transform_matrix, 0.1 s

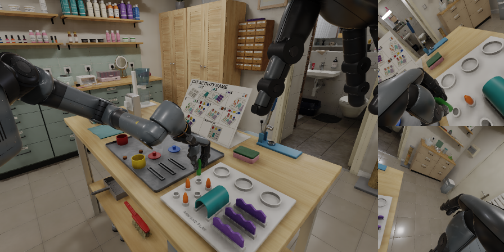R 649 -169 1264, 0 -1 -100, 100 0 0, 96, tips 17 -13 122, 29 106 123, 6 107 125, -18 107 121. L 593 216 944, 0 -1 -100, -81 -58 0, 6, tips 16 -35 123, 24 -58 125, 6 -56 124, -14 -43 56. Camera 493 -353 1319, 11 92 -38, 99 -12 -1
right matrix: 0.002 1.000 -0.001 0.649 1.000 -0.002 -0.005 -0.169 -0.005 -0.001 -1.000 1.264; gripper: 0.096; thumb: 0.017 -0.013 0.122; index: 0.029 0.106 0.123; middle: 0.006 0.107 0.125; ring: -0.018 0.107 0.121
left matrix: 0.580 -0.814 0.003 0.593 -0.814 -0.580 -0.006 0.216 0.007 0.001 -1.000 0.944; gripper: 0.006; thumb: 0.016 -0.035 0.123; index: 0.024 -0.058 0.125; middle: 0.006 -0.056 0.124; ring: -0.014 -0.043 0.056

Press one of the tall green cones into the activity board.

right matrix: 0.003 1.000 0.000 0.649 1.000 -0.003 -0.005 -0.168 -0.005 0.000 -1.000 1.263
left matrix: 0.564 -0.826 0.004 0.591 -0.826 -0.564 -0.006 0.211 0.007 0.000 -1.000 0.935; gripper: 0.000; thumb: 0.020 -0.062 0.112; index: 0.023 -0.041 0.118; middle: 0.006 -0.042 0.116; ring: -0.013 -0.042 0.056
